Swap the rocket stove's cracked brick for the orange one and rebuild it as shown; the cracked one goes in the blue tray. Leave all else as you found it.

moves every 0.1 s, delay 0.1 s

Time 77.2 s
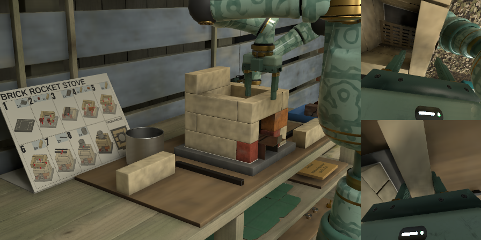C515 R568611661499600500563500578049e630518660 L560570585500600500578500438076e515500530

R502456493500500499500 L460488476
R501457490 L456496475
R499457488 L454503476
R499457488 L454510477
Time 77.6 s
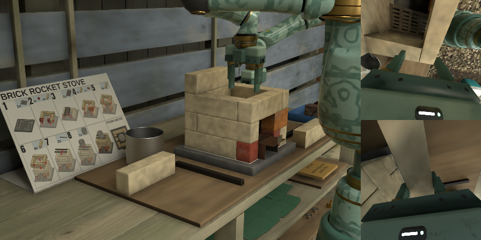C515 R569593658500600500563500578049e633506664 L544564576500600501578500438076e510494514

R498457486 L456518479
R497457485 L458525481
R496458484 L459529483
R495461483 L460529484
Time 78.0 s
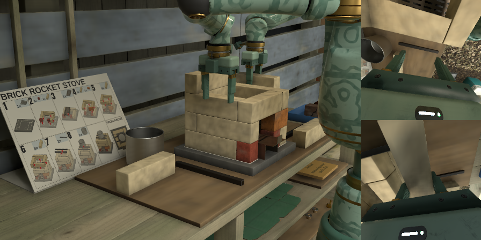C515 R567575653500600500563500578049e634496665 L524572567501600500578500438076e508497499

R493468480 L460530484
R490475477 L460530484
R487484472 L460530484
R485493470 L460531485
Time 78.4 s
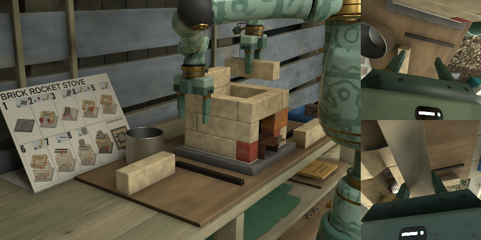C515 R564561644500600500563500577049e631488664 L506585561501600500578499438076e509503494

R487499474500499500500 L460531485
R490502481 L461530486
R495501490 L467525489
R499499497 L474519492
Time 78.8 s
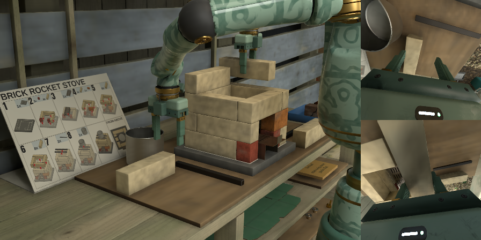C515 R558561633500600500563500578049e623489659 L488599554501600500578499438076e509510494

L485511495
L495504499
L499500500
hold
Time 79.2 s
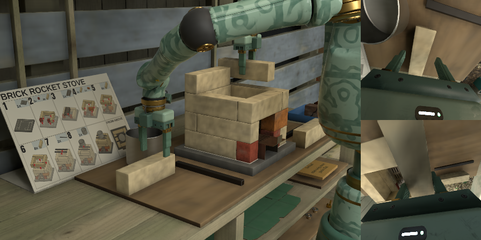C515 R557561633500600500563500578049e622489659 L480605552500600500578500438076e510514496

hold
hold
R502501496 L497506495
R503505492 L492514490
R502509493 L489523486
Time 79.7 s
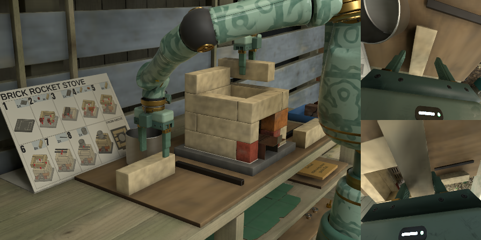C515 R558562632500600500563500578049e622489659 L479606551500600500578500438076e510514496

R501511496500501500500 L489529486
R501511498 L493528490
R501507500 L497522495
R501502500 L499512498
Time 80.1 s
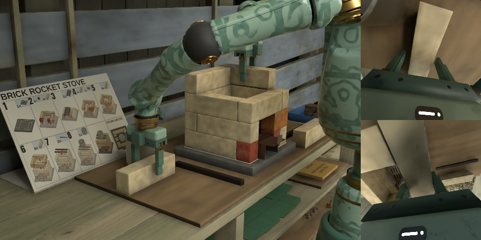C515 R558567630500600500563500577049e621492659 L475617545501600500578500438076e512522499

hold
hold
R501503500500500500527 L500499500500499501460
L500499500500499500460
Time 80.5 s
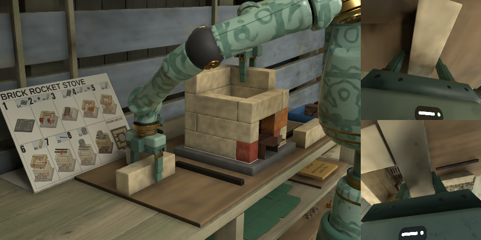C515 R558567630500600500563500577049e621493659 L475621545500600500578500438076e513524500

L500499500500500500460
L501500500500500500460
R501497500 L501498500500500500490
R501486500 L501491500500500500490
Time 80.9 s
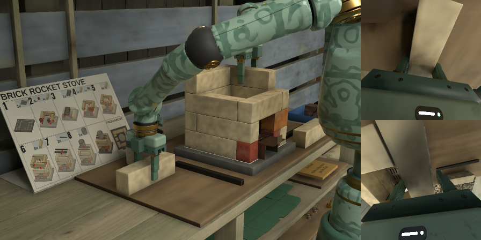C515 R558568630500600500563500577076e621493659 L474621545500600500579500438049e513524500

R501474500 L501481500500499500490
R503466500500498500500 L508472499500495500500
R506464501500496500500 L516467498500490500500
R515471505500491500500 L520467501500486500500
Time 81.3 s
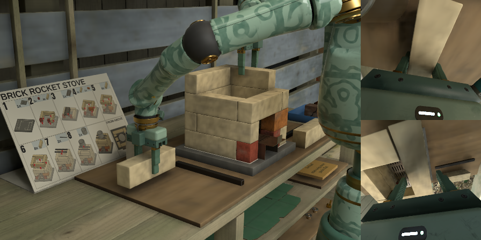C515 R558559631500600500562500578076e623487659 L476614545500600500581500441049e512519496

R524482509500485500500 L521469504500484499500
R531491512500482500500 L523469507500483499500
R534496513500481500500 L524470508500483500500
R534500512500481499500 L524470507500484500500
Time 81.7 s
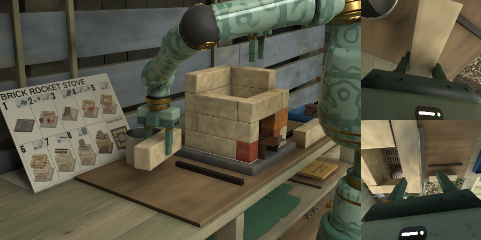C515 R567550634499600500546500589076e632481663 L485601546500600500592500461049e510511488

R534505511500481499500 L523470507500484499500
R532513508500481500500 L523471508500483499500
R530520506500481500500 L524471509500483500500
R528525504500481499500e520506505 L524471509500484500500
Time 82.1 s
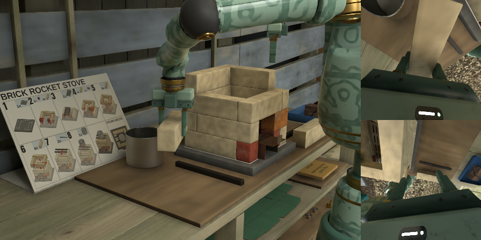C515 R582552638499600500518500598076e646481667 L495589549500600500599500486049e510505484

R526528501500481499500 L524471510500483499500e499490500
R524530500500482500500 L523472510500483499500e499489502
R524531500500482500500 L523472510500484500500e499489503
R524532499500481500500 L525473510500484500500e498490507
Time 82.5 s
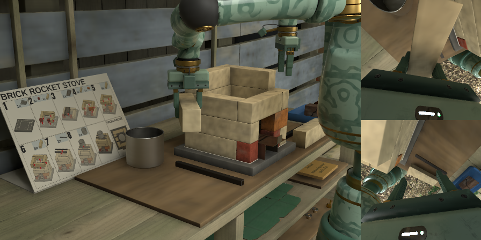C515 R593564639500600500489500599076e654485669 L505577553500600500599500511049e510501484

R522532499500481500500 L524473511500484500500
R521533499500481500500 L524475512500484499500
R521533498500481500500 L525476513500483499500
R520533497500482500500e510522501 L526480515500483500500
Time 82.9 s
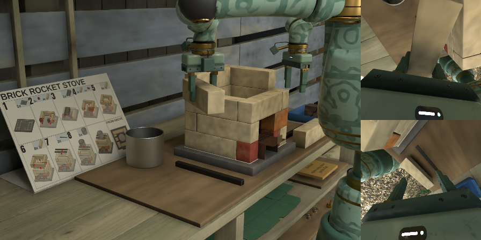C515 R603579638500600500461500592076e659492670 L515566558500600500593500536049e509497487

R519533495499482501500e510523500 L526483518500484500500
R517534493500481501500e504519500 L526488523500484500500
R514533492500482500500e499520499 L525493525500484500500
R511529492500484500500e499521498 L521497527500484500500
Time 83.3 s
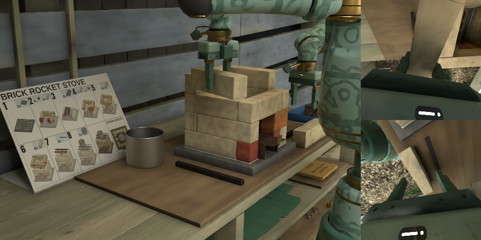C515 R611594636500600500436500577076e661501670 L527559565500600500581500559049e508496496

R508523492500487501500e499517498 L517500529501485500500
R505513495500492501500 L513502525501488500500
R503505498 L509503519500491500500
L504501510
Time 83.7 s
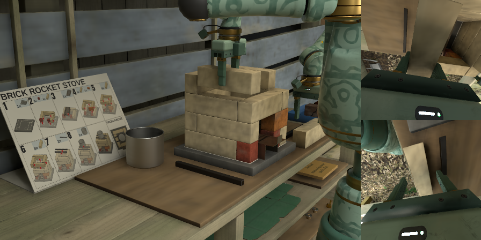C515 R615605633500600500422500563076e661508670 L535560577500600500566501575049e509499510

L501499503501499500500
hold
hold
hold
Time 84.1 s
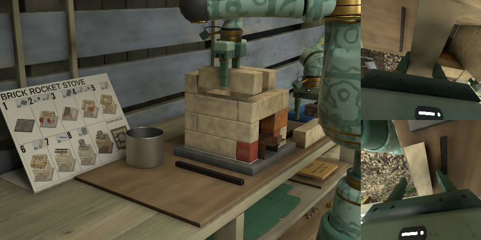C515 R615605633500600500422500563076e661508670 L536560580500600500563500578049e510500513

R500500500
R502504502 L500500502
R506510506 L499504505
R508519510 L499508507
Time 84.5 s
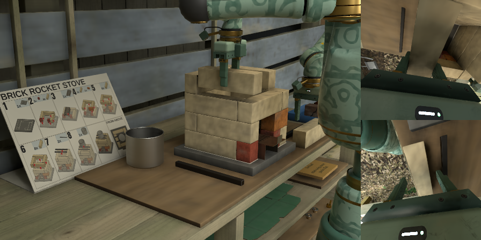C515 R615606634500600500422500563076e661508669 L536561580500600500563500578049e510500513

R510528512e511517497 L500511505
R509529510e509519496 L501511502
R505525505 L501508500500499500500
R502517502 L500505499
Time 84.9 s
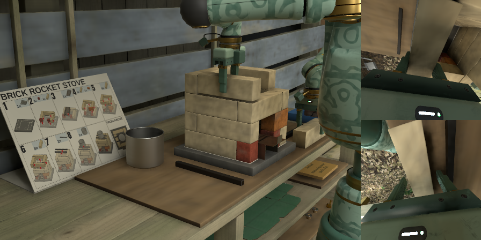C515 R619618638500600500422500563076e664514668 L536566583500600500563500578049e510503515

hold
R500501500
hold
R500499500500500500460 L500501500500500500527
R500499500500500500460
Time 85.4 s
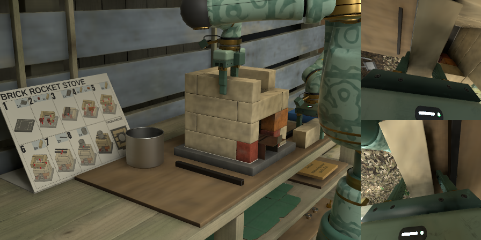C515 R620621639500600500422500563076e664517668 L536567582500600500562500578049e510503515

R500500500500500500460
R500500500500500500490
R500494500500500500490 L501493499
R500484500500500500490 L501480499
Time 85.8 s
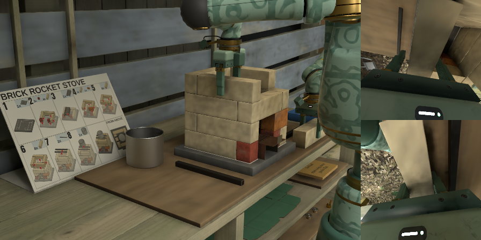C515 R620621638500600500422500563049e664517668 L535568582500600500562500578076e510504515

R499470499 L499469499
R499455497 L497464497
R497447496 L491467489500500500470
R495445495 L480476478
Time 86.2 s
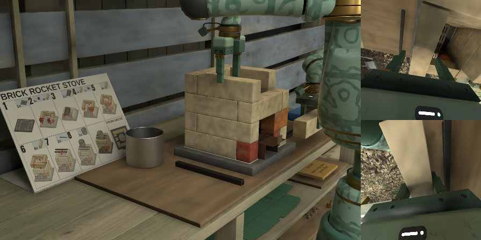C515 R619609638500600500422500563049e668510669 L535556582500600500562500579076e510497514

R494445494 L472488470
R494445494 L467498466
R495445493e502474499 L469511469
R494445493 L476526477
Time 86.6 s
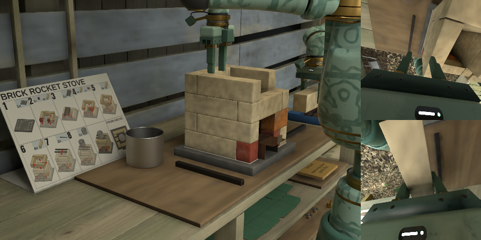C515 R617585636499600500422500563049e673499670 L523550571500600500562500578046e508493500

R492450491 L482539486
R489457486500500499500 L487548492500501500500
R482468477 L490553496
R475480467 L491555498
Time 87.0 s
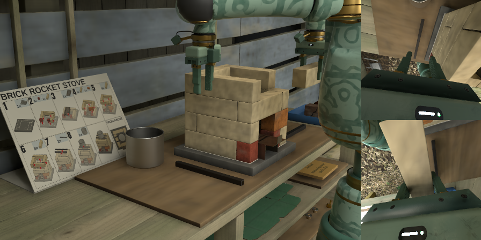C515 R613564632500600500422500563049e671489670 L514565564501600500563500578046e508500492

R470490461 L493555500
R467495457 L494555502
R466497456 L495555504
R466498456 L496555504
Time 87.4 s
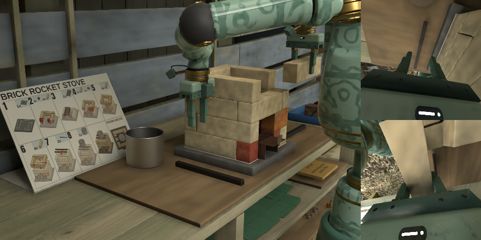C515 R600559616501600500423500563049e646486668 L511590563501600499563500578046e510512495

R463499460 L497551504
R458500467 L498543504
R459501477 L499530503
R465504486 L500515502
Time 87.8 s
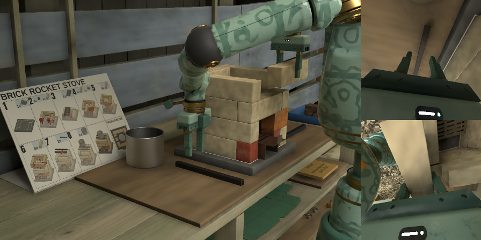C515 R583559600501600500422501563049e622488658 L509612565501600499563500578046e514524501

R476504493 L501504502
L501500501
R498499499
hold
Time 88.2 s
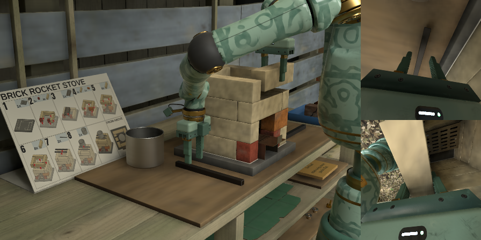C515 R572561597500600500422500563049e614489653 L509616565500600500563500578046e515527502

hold
R496502500 L507502495
R493506500 L514505490
R494509499 L520508486
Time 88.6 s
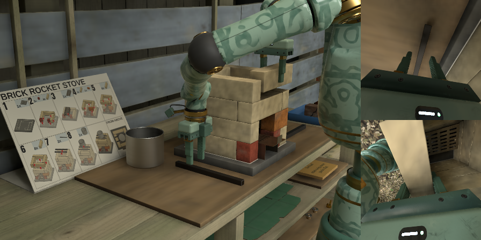C515 R571562597500600500422500563049e613490653 L511617564500600500563500578046e515527501

R496511499 L523511483
R499510500 L520513486
R500507500 L513512491
R500503500 L506508496
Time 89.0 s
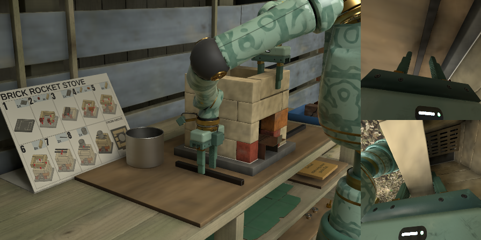C515 R570567597500600500422500563049e612493652 L519622558500600500563500578046e516530496

hold
hold
R501501500500500499527 L501499500500500500460
L501499500500500500460
